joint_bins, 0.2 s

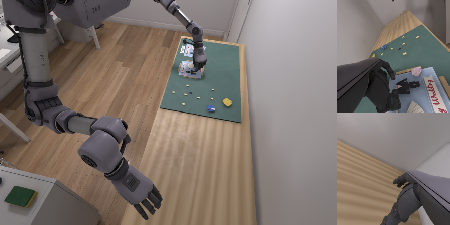R joints 1 26 110 22 -73 9, 487 -385 1039, 0 0 -100, 100 0 0, 96, tips 15 -12 123, 26 105 124, 5 106 125, -16 106 122, -40 102 103. L joints -29 48 95 83 -41 -65, 272 451 863, -1 1 -100, -70 71 1, 12, tips 15 -27 109, 23 -66 110, 5 -43 75, -11 -40 66, -27 -37 59. Torso joints 720. Base. Camera 627 -488 1654, -31 53 -79, 84 53 3

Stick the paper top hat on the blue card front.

128 128 128 128 128 128 255 128 128 128 128 128 128 128 128 128 128 128 128 128 128 128 132 92 152 54 122 194 33 128 128 128 128 128 128 128 128 128 128 128 128 128 128 128 128 128 128 128
